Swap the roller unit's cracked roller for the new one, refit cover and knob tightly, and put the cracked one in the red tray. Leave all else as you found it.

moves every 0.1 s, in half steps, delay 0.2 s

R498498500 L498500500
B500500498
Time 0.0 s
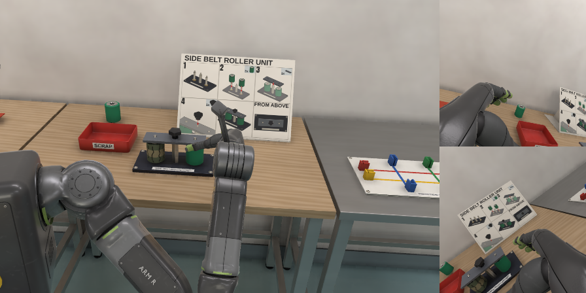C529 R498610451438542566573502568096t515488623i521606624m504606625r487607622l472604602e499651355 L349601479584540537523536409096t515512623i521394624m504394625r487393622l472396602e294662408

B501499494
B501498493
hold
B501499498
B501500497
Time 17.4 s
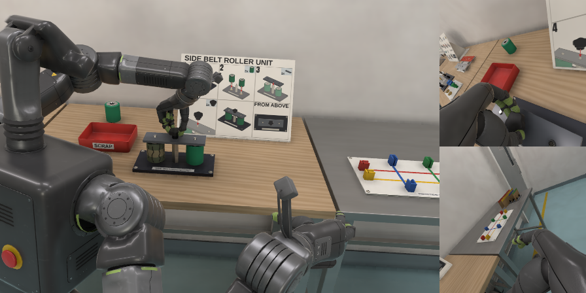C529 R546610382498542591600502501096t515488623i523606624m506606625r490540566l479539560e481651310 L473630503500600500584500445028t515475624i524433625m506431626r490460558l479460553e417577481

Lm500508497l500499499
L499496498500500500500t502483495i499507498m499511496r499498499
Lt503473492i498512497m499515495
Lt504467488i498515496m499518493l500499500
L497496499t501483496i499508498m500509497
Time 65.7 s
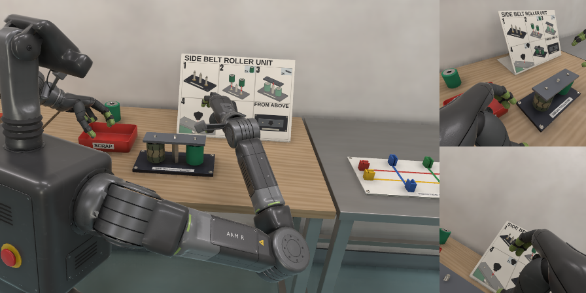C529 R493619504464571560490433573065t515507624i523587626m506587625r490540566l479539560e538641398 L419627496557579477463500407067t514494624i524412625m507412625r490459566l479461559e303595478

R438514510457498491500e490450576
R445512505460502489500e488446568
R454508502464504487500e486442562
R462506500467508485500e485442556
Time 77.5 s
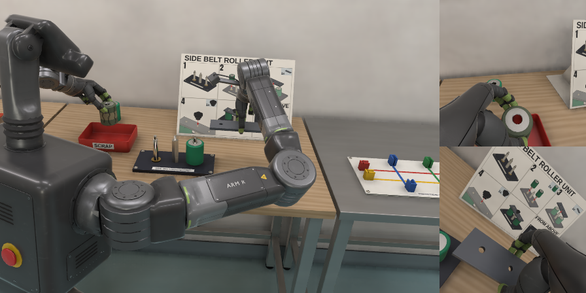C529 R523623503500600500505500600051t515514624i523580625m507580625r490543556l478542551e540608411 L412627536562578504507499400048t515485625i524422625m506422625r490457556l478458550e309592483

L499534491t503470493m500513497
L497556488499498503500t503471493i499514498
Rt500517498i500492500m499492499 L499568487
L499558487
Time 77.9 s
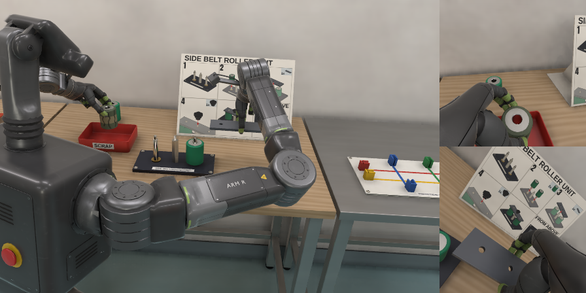C529 R523623503500600500505500600051t515514624i523580625m507580625r490543556l478542551e540608411 L411633536561579504508499400049t515485625i523422625m506422625r490457556l478458550e308594484

L499542491t502478496i499511499m500510498e502510503
L500526496t501492499i500504499m500504499e502504503
L501516497t500501500i500499500m500499500e505500504
L501508497t500501500
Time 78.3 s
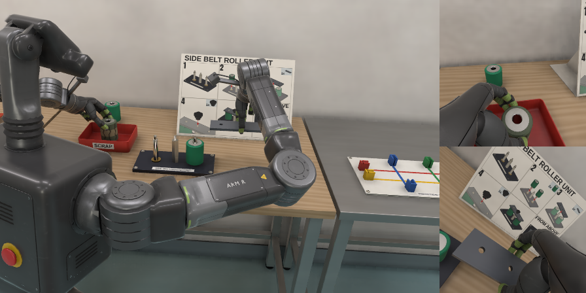C529 R523623503500600500505500600051t515514624i524580626m506580625r490543556l478542551e540608411 L411643534561579504508499400050t515486625i524421626m506421626r490457556l478458550e308596484

Lt500501500i500498500m500498500
Lt500502500i500498500m500498500
Lt500506500i500495500m500495500r500501501l500501501
Lt500509500i500491500m500491500r500501502l501503503
Lt500506500i500494500m500494500r500502506l500501504
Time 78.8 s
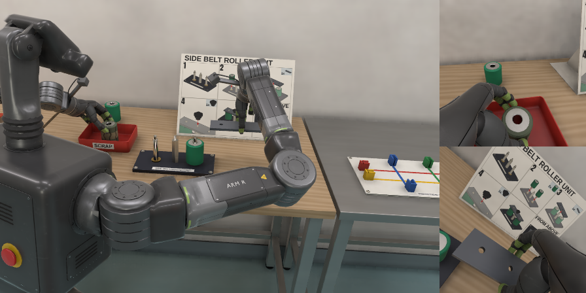C529 R523623503500600500505500600051t515514624i524580626m506580625r490543556l478542551e540608411 L412644534561579504508499400057t515490625i524417625m506418626r490458556l478458551e309596485

Lr500501504l500501503
L496484498l501501506
L492464498t500499500r500502503l501501504
L486434497l501500504
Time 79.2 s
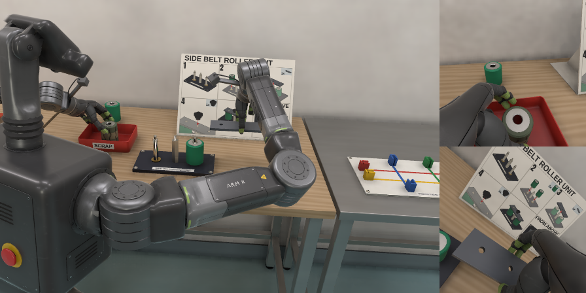C529 R523623503500600500505500600051t515514624i524580626m506580625r490543556l478542551e540608411 L411644534561579504508499400069t515496625i524411626m506412626r490459561l478461555e309596484

L482410497r500501503
L475406517502496499500
L471420548501490497500e498478492
L471456579501482495500r500499501
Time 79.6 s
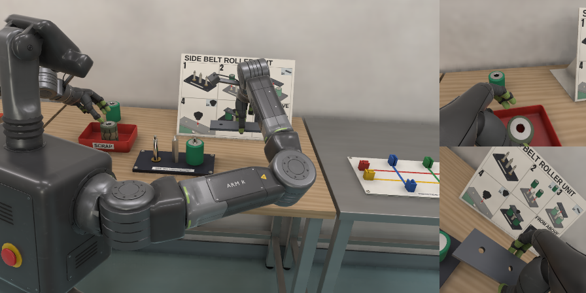C529 R523623503500600500505500600051t515514624i524580626m506580625r490543556l478542551e540608411 L408629535561579505509499400068t515495625i524411626m506412626r490461564l479461559e306594481

L472486601501476495500r500499501
L476512611503474493500r500499501
L476516615503474493500
L476518611503474493500r500500501e539494533
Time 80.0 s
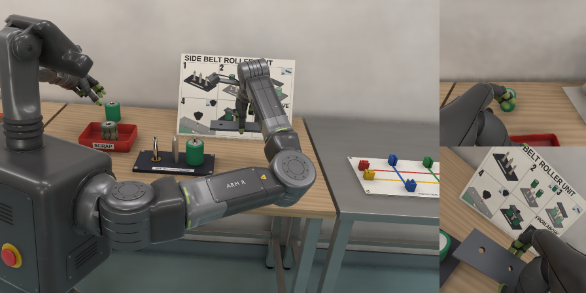C529 R523623503500600500505500600051t515514624i524580626m506580625r490543556l478542551e540608411 L403625553562577514522499402068t515495625i524411626m506412626r490460565l479461559e309592484

L477514605503474493500e540490532
Rt502516498i499491499 L483512583504478495500
L487508559504484495500
L492504533503490498500
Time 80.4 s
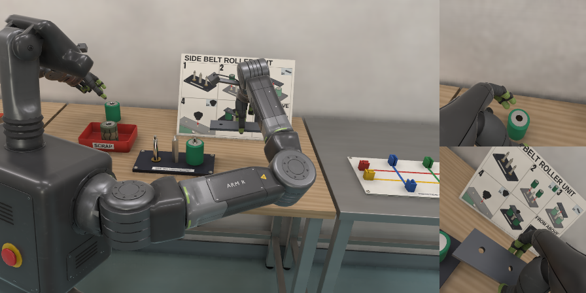C529 R523623503500600500505500600051t515514624i524580626m506580625r490543556l478542551e540608411 L399628573563574524537499407068t515495625i524411626m506412626r490460566l479461559e316591489

hold
hold
hold
hold
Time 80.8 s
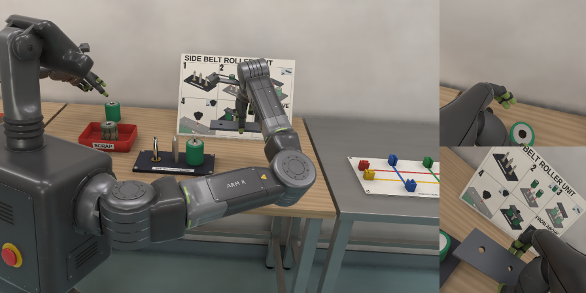C529 R523623503500600500505500600051t516514624i523580626m506580625r490543556l478542551e540608411 L398629578562573528541500409068t515495625i524411626m506412626r490460566l479461559e317591491

L504510500
L510526501
L517546501
L521556504t500498500i500502500m501503500
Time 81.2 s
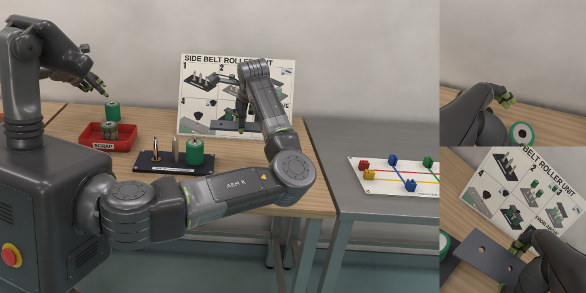C529 R523623503500600500505500600051t516514624i523580626m506580625r490543556l478542551e540608411 L399631578562573528541500409068t515495625i524411626m506412626r490460566l479461559e318592491

L521556504t500496500i500504500m501505500
L516550504t500493500i500507500m500507500
L513536502t500489500i500511500m500511500e516506511
L509524499t500489500i500510500m500505500
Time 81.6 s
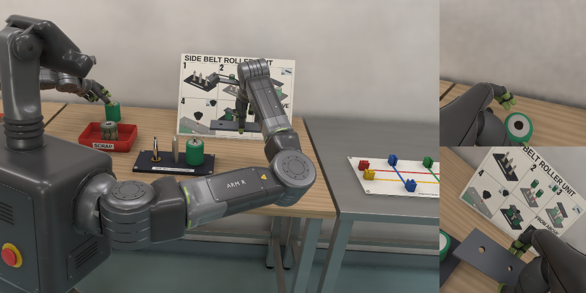C529 R523623503500600500505500600051t516514624i523580626m506580625r490543556l478542551e540608411 L403642579562573528541500409060t515491625i524415626m507417626r490460566l479461559e321595494

L503510498t500497500i500505500m500506500
Rt500516498m501492499 Lt501493499m500504498r500500499
Lt501477496i499511498m499512497r500500497l500500498
Lt503462489i498519496m499519494
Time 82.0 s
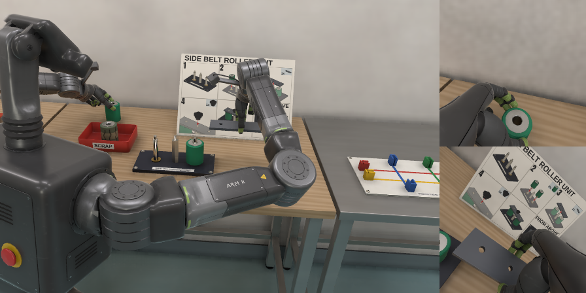C529 R523622503500600500505500600051t515514624i524580626m506580626r490543556l478542551e540608411 L403644579562573528541501409051t515487625i524421626m507421626r490460566l479461559e323596495

Lt503459487i498521495m499521493r500500497l501500497
L501494497t503457486i497523495m499523493r500500497
L502476499l501499498
L504446495t503459487i498522495m500522494r500500497l500500498
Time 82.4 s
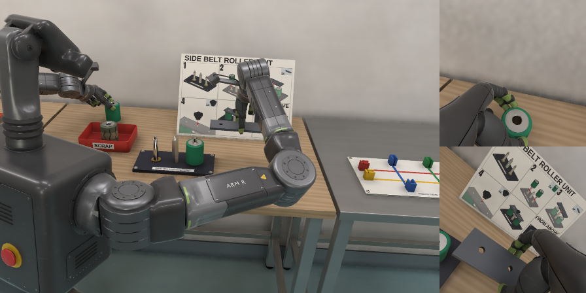C529 R523623503500600500505500600051t515514624i524580626m507580626r490543556l478542551e540608411 L404644579562573528541500409048t515485624i524422625m506422625r490460562l479461556e323596495

L509410488500504500500t504463489i499520496m500520494l500500498
L520396467499510498500t504469492i499516497m500516496r500499497l500500498e494462487
L535404446497516499500t503475495i498513498m500514497r500499497l500499498e497460488
L553426426496524500500t503479496i498511498m500512497l500499498
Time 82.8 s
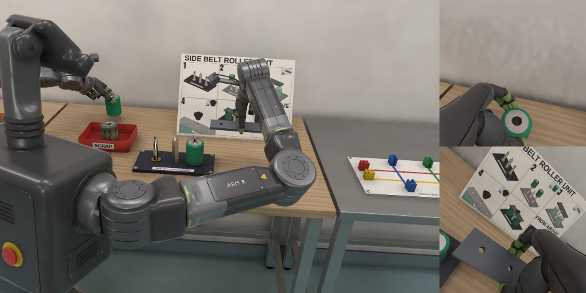C529 R523623503500600500505500600051t515514624i524580626m507580626r490543556l478542551e541608411 L405632577563573526539500408048t514486624i524422625m506422625r490460559l479460554e322591493

L565450414496528500500t503481497i499510499m500511498r500499498l500499498
L570462411495530499500t502482498i499509499m500510498
L569466406495530499500t502477496i499511498m500512497r500499499l500499499e509480499
L569466406495530499500t503468492i499515497m500515495r499498499e513480502
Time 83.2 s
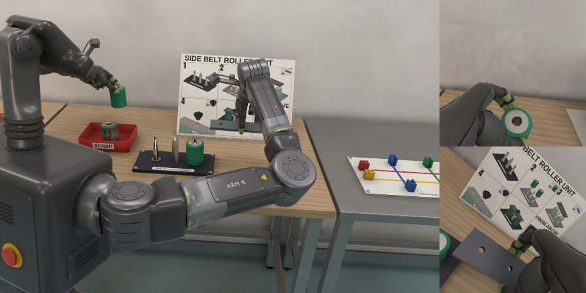C529 R523623503500600500505500600051t515514624i524580626m507580626r490543556l478542551e541608411 L417622562566574513523497403049t515487624i524422626m506423626r490459557l478459552e321587492

L569466406496532500500t504464491i499517497m500517495e518476503
L571472405496532500500t504462489i498518496m500518494e522478505
L571472405495532499500
Rt502516498m499491498 L571476405495530499500t504464490
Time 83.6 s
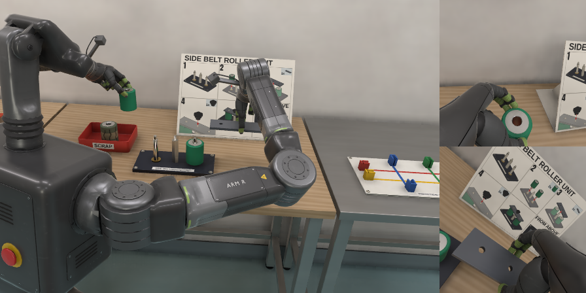C529 R523623503500600500505500600051t515514624i524580626m507580626r490543556l478542551e540608411 L430616544567574498504494400048t514486624i524423625m506423625r490457556l478458551e324583492

L569480406495530499500t504467492i498517497m499517495
L573488404493532500500t503469493i499515497m500515496e539482514
L573492404495532499500t503473494i499513498m500514496e544484515
L569494406496530500500t503476495i499512498m500512497e546482514
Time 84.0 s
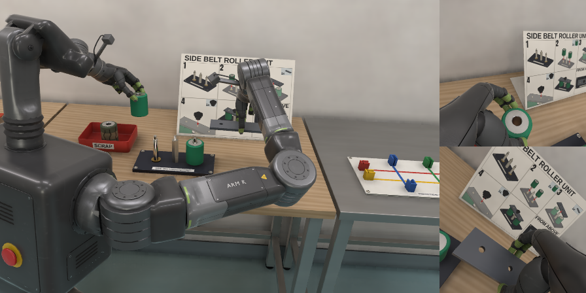C529 R523623503500600500505500600051t516514624i524580626m506580626r490543556l478542551e540608411 L443613526565573482484490402048t514486625i523423625m506423625r490457556l478458551e330579494

L565498411496528500500t503478496i499511498m500511497e549486515
L552504428496524500500i499510498e542494515
L533518454497516499500t503475495i499512498m500512497e531502512
L513520478t503471494i498514498m500514496
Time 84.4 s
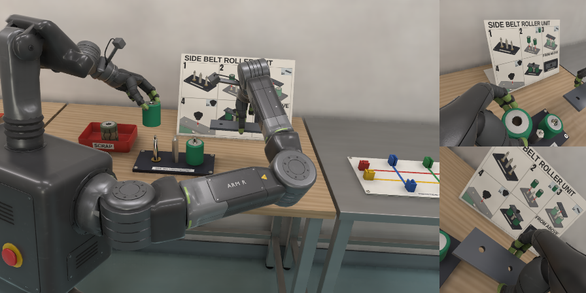C529 R523623503500600500505500600051t516514624i524580626m506580626r490543556l478542551e540608411 L455613509560573468466487407049t515487624i524423625m506423625r490457556l478458551e338576497

L502514492499502498500t503466492i498516497m500516495
Lt503464491i498518497m500518495
hold
Lm499517495
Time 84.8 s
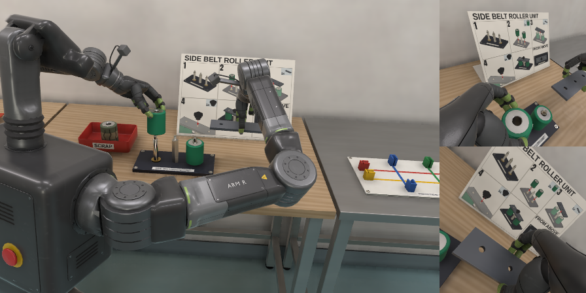C529 R523623503500600500505500600051t516514624i524580626m506580626r490543556l478542551e540608411 L457617506560572465463486408048t515486624i524423625m506423625r490457556l478458551e340577497

Lt504466492i498516497
Lt504469493i499515497m499515496
Rt500517498 Lt504471493i499514497m500514496
L496498500t503472494i499513497
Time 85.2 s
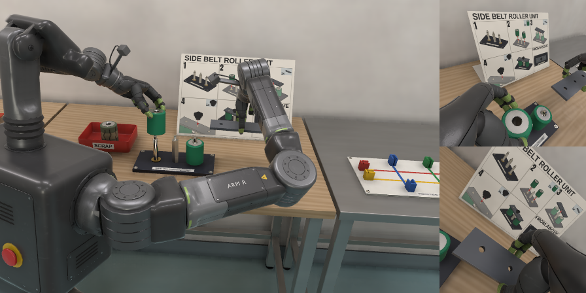C529 R523623503500600500505500600051t516514624i524580626m506580626r490543556l478542551e540608411 L457616506560572465463486408048t514486624i523423626m506423625r490457556l478458551e340577497

Lt503473495i499513498m500513497
hold
hold
hold
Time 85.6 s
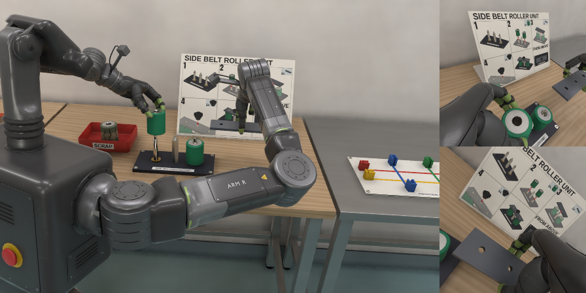C529 R523623503500600500505500600051t515514625i524580626m506580626r490543556l478542551e540608411 L457617507560572465463486408049t515486624i524422626m506423626r490457556l478458551e340578497

L498500497501500502500
L498504497501502506500t503473494
L498508497502502508500t503472494m500514496
L499508498502502508500t503470493i498515497m500515496
L497510499t503468492i498516497m500516495
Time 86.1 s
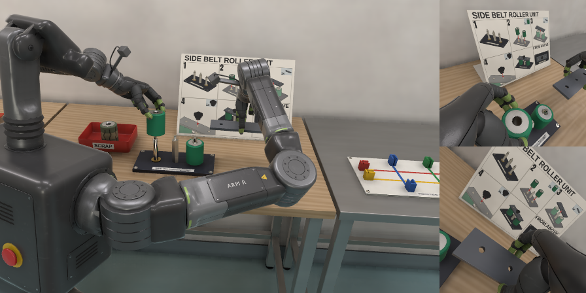C529 R523623503500600500505500600051t515514625i524580626m506580626r490543556l478542551e540608411 L457618507557574465463486408049t515486624i524422626m506423626r490457556l478458551e341577498

L497510499
L497510499
L498506501
L499506503t503469493
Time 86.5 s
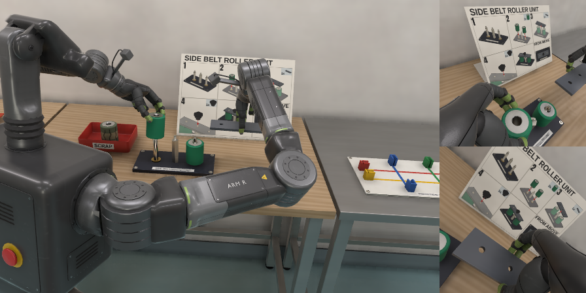C529 R523623503500600500505500600051t515514625i524580626m506580626r490543556l478542551e540608411 L457620507556576466463486408048t515486624i524422626m506423626r490457556l478458551e341578498

L499506503t503471493i499515497m500515496
L499504498t503472494
L497502495t503473494i499514497m500514496
L495500491t502474495i498513498m500513497
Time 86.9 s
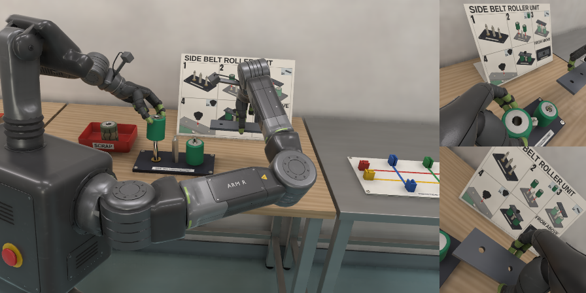C529 R523623503500600500505500600051t515514625i524580626m506580626r490543556l478542551e540608411 L457622507556576466463486408049t515486624i524423625m506423626r490457556l478458551e342579499

L494500490
L495502489504500500500
L494502487508500498500m500513496
L495502489513500494500
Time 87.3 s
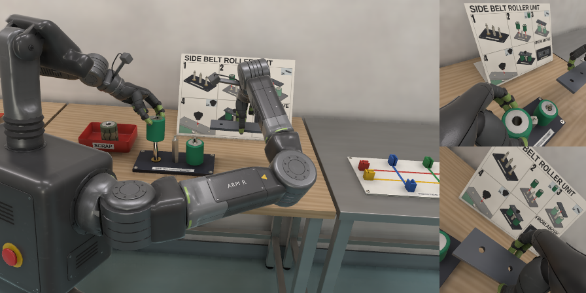C529 R523623503500600500505500600051t515514625i524580626m506580626r490543556l478542551e540608411 L457623506556576466463487408049t514486624i523422625m506422626r490457556l478458551e341579498

L495504491515500493500e496500498
L495508491515500493500t504471494i499514498m500515496
L496506493511500495500t504470493i499515497
L496506493508500498500
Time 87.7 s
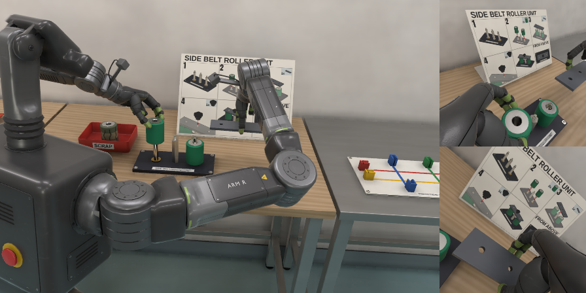C529 R523623503500600500505500600051t515514625i524580626m506580626r490543556l478542551e540608411 L456624505559577473463496407049t514486624i523422626m506423626r490457556l478458551e340579498

hold
hold
hold
L499512498
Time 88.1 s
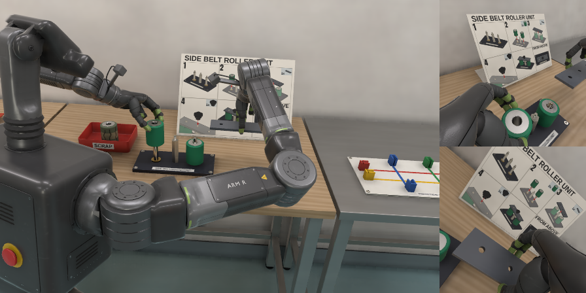C529 R523623503500600500505500600051t515514625i524580626m506580626r490543556l478542551e540608411 L456625504559577476463500407049t514486624i524423625m507423626r490457556l478458551e339580498

L499530498
L499548498
L497552499
L497546499e502526511
L498538497t503478496i499511498m500511497e504524507
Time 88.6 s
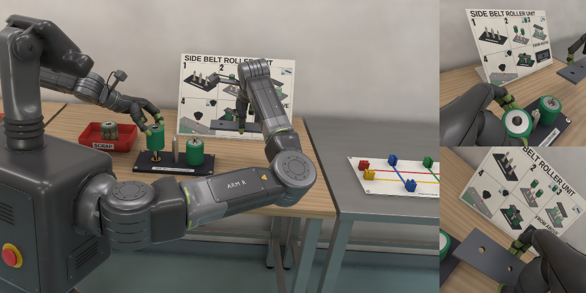C529 R523623503500600500505500600051t515514625i524580626m506580626r490543556l478542551e540608411 L456632504559577476462500407049t515486624i524423625m507423626r490457556l478458551e340585500

L499528498t501492499i500504499m500504499e506514506
L499522498t500501500i500499500m500499500
L497510499t500501500i500498500
Lt500501500i500498500m500498500
